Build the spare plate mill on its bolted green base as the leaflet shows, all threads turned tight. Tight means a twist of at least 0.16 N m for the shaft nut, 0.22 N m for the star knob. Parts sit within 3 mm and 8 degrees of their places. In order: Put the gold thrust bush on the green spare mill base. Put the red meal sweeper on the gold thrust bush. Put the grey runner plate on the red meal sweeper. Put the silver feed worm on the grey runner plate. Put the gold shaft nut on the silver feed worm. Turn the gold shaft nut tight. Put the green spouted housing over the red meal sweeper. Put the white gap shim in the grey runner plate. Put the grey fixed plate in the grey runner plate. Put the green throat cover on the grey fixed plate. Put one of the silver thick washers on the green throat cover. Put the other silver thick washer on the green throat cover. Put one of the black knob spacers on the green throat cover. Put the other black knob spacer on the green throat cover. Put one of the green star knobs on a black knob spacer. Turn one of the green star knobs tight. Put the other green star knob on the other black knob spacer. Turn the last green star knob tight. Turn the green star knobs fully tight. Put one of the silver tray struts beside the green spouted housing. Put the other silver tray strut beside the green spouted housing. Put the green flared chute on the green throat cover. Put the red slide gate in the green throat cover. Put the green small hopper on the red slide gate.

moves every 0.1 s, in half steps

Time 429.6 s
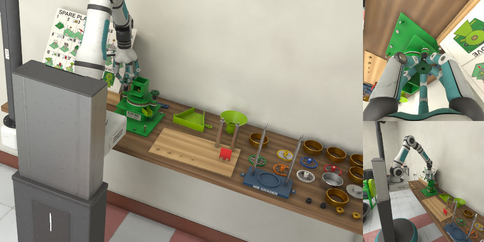C532 R470741701512599495562496578030t500477646i522493646m514519646r487519646l478493646e452618623

R501506498
R504504498
R506502500
R505502497
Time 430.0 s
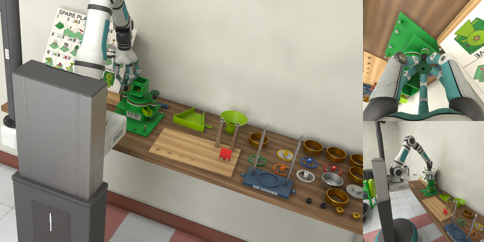C532 R470743701512599495562496578030t500477646i522493646m514519646r487519646l478493646e452618624

R503504497
R500504497
R500504497
hold
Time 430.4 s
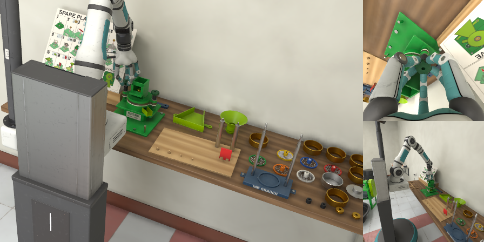C532 R470743701512599495562496578030t500477646i522493646m514519646r487519646l478493646e452618624

hold
R500502497500500497500
R500504497498500493500t500508496i489504495m493491495r506492496l512503494
R501502498498500490500t500503499i496502499m498497499r502497499l504501499
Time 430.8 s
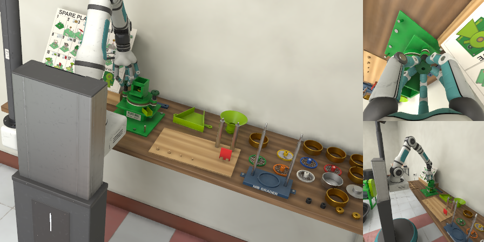C532 R470744701515599494562495578030t500477646i522493646m514519646r487519646l478493646e451619625

R501498498497500492500t500499500i501500500m501500500r500501500l500499500
R501498498498500496500l499500500
R504498498m500500499r500501499
R503488497502500501500t500499499i501500499m500501499r500501499l500500499
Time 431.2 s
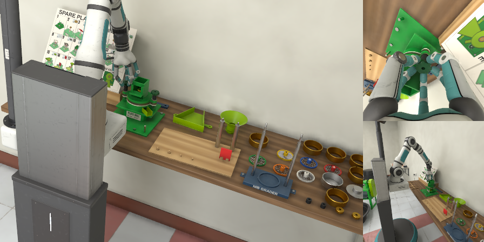C532 R470744701518598493562494578034t500475647i524492647m515520646r486520646l476492647e451619626

R503478497503500505500t500497500i503499500m502503500r498502500l498499500
R503474497502500507500t500496500i504499500m503504500r498503500l496498500
R503478497502500507500t500497500m502503500r498502500
R503486497m501501500r499501500
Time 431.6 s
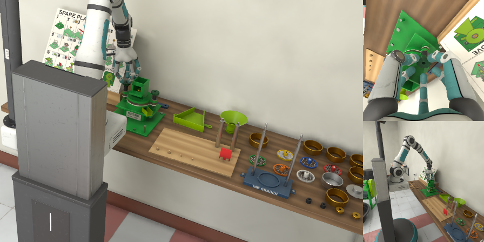C532 R470739701514599495562495578041t500471646i527491647m517523646r484523646l473491647e451617623

hold
Rl499500500
Rr499501501
Rt500501500i498501500m499499500r500500501l502501500
R501498498502500504500t500504500i495502500m497497500r502497501l505502500
R501498498503500505500t500508500i492503500m495494500r504494500l508503500
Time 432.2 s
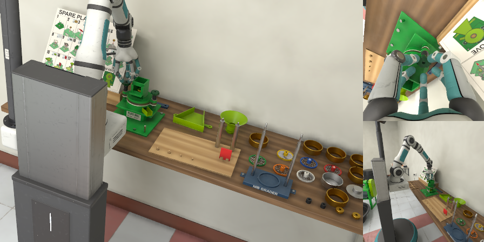C532 R470739701512599496562496578038t500473646i525492647m516522646r484522647l475491647e452617622

R503496497503500505500t500510500i490503500m494492500r506492500l510504500
R501496496502500507500t500508500i495502499m495493500r505493499l505502499
R500496497502500507500t500504498i492503496m495494496r505493496l508503496
R501498498502500507500t500500501i498501500m499499500r501499500l502501500
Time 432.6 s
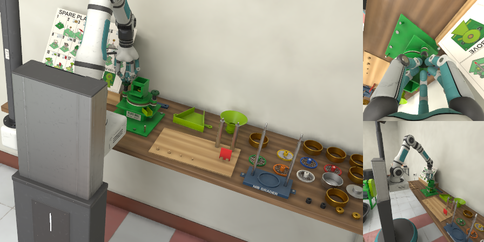C532 R470739701507600497562498578018t500482645i516495645m510514645r490513645l484495645e452617621

R503498497503500505500t500502501i497501501m499498501r501498501l503501501
R503498497503494505500
R500498497500458506500t500504498i496501498m498497498r502496498l504501498
R500498497497418503500t500501500i499500500m499499500r500499500l501500500
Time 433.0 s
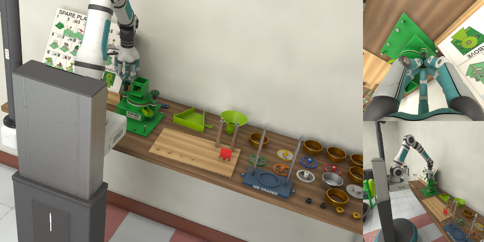C532 R470739701504600499545499589014t500485646i514496646m509512646r491512646l486496646e453616620

R501498498496398502500r501500500
R501500498496392502500t500500501m500500501
R503500497496392502500
R503500497496394502500
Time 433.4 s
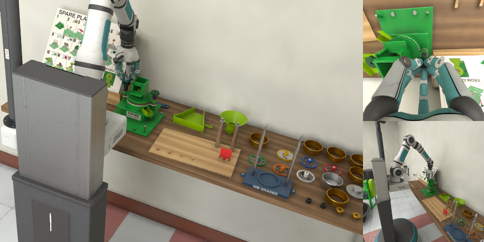C532 R470739701504600499469502595014t500485647i515495647m509512647r491513646l485495647e453617621

R501498496496394502500
R500500497497394500500
R501500498497394500500
R501500498496394502500
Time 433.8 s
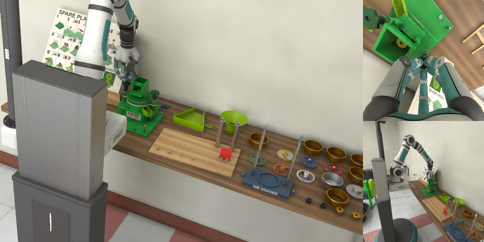C532 R470739701504600499411504546014t500485647i515495647m509512647r492513646l485495647e453617621

R503498497496394502500
R501498496496392502500
R500500497496392502500
R500500497496394502500
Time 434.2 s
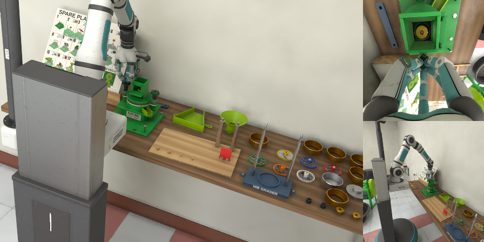C532 R470740701503600498405503469014t500485647i515495647m509512647r492513646l485495647e453617621

R501500498497394500500
R503500497497394500500
R503500497496394502500
R500504497496414502500
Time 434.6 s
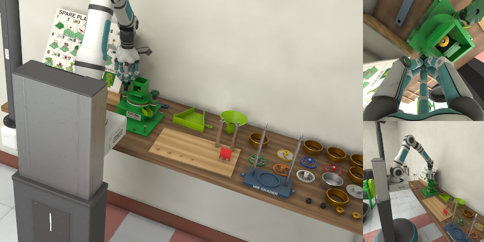C532 R470740701504600498452500412014t500485647i515495647m509512647r492513646l485495647e453617621

R500514497499454502500
R500520497500492500500
R504518495500516500500
R504520495500540500500r499499501
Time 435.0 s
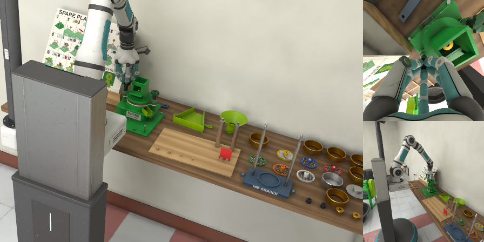C532 R470741701504600499456501410014t500486646i515495647m509512646r492513646l486496646e453617622

R504520495501574498500
R502520494503600497500r498499501
R502520494504610498500
R502520494503612500500m499501501
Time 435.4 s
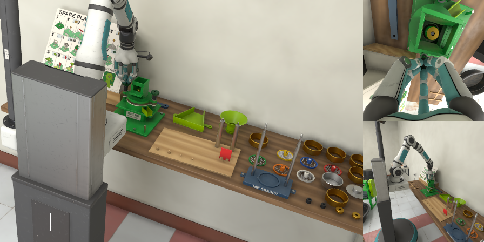C532 R470741701504600500409504460013t500485647i514494646m509511646r492512646l486495646e453617622

R501520496503612500500i500501500r497500501l498500501
R501520496501612498500m499502501r497500502
R501520496501612498500i500502500l498501501
R501520496503612500500
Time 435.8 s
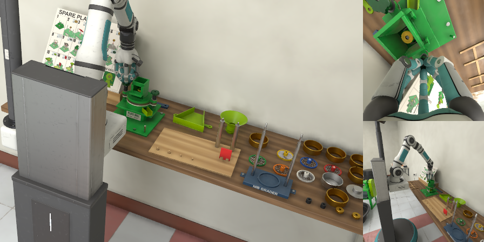C532 R470741701504600499407504538012t500485647i514494646m509510646r492511646l486494646e453617622

R501520496504610498500m499504502r497501502
R501520496504610498500i501503501l499502501
R500520497503612500500r497502502
R500520497503612500500m500505502r497502502l499501501
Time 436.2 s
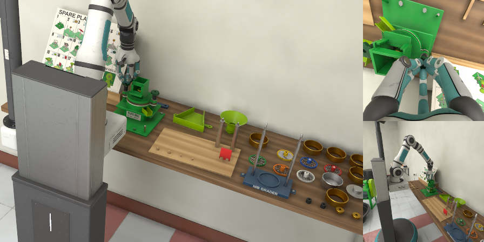C532 R470741701504600499462502593012t500485647i513495646m508510646r491511646l485495647e453617622

R500520497503612500500i502502501r497503502
R500520497503612500500i503502501m501505502
R500520497503612500500l499500501
R498520499504612498500i504501502m502505503r499503502
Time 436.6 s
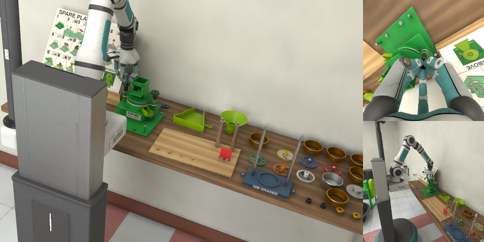C532 R470741701504600498540500592012t500486646i513497646m507511646r490511647l486497647e453617622

R498520499506612500500m503505503r499503502
R500520500506612500500i504500502r499503502
R500520500506612500500i505499502l499499501
R500520500504610498500m504505502r499503501
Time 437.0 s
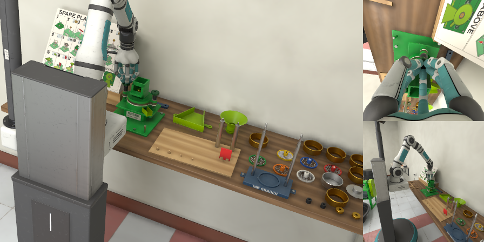C532 R470741701504600499593496535013t500486646i513497646m507512647r490512647l486497647e453617622

R500520500504610498500t500498501r500503501l499498500
R502520501506612500500i505498502l499497501
R503520500506612500500t500497502m504504503l499496501
R503520500504612498500i505497503m504503502
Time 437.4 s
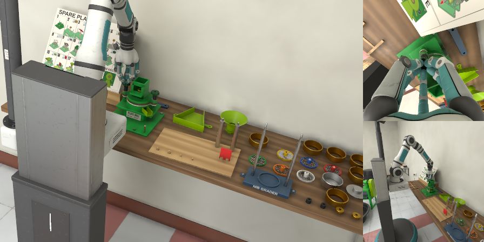C532 R470741701504600499591496458014t500486646i514497646m509513647r491512647l486498646e453617622

R503520500504612498500t500497502l499495501
R503520500505612497500t500496502m503502502l499495502
R503520500505612497500i504497503m503502502l499495502
R503520500504608498500m502502502
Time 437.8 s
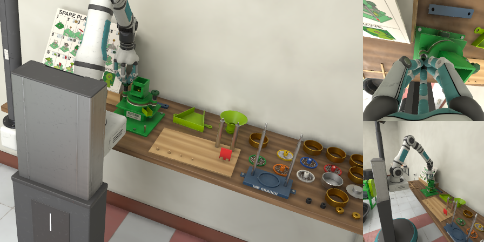C532 R470741701504600499533497406014t500486646i514496647m510513647r491512647l487496646e453617622

R503520500503576500500i504497502
R503518500t500496502l498495502
R503508500i504497502m501502501
R501498498t500495503i504497502l497495502
